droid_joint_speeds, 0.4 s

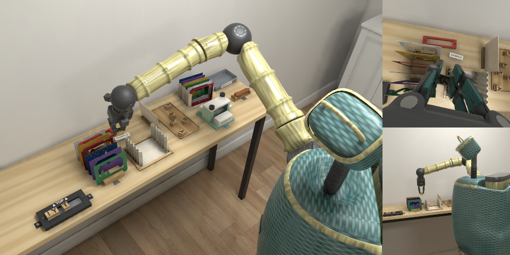R joints 129 40 54 103 91 81 102, 801 -262 191, 29 -32 -90, -73 -69 1, 25. Torso joints 506. Base. Camera 327 723 1179, 13 -72 -68, -97 -23 6

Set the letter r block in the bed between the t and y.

[-0.16, -0.60, 0.03, -0.55, 0.45, 0.34, 1.02, 0.82, 0.000, 0.000, 0.000, 0.000]
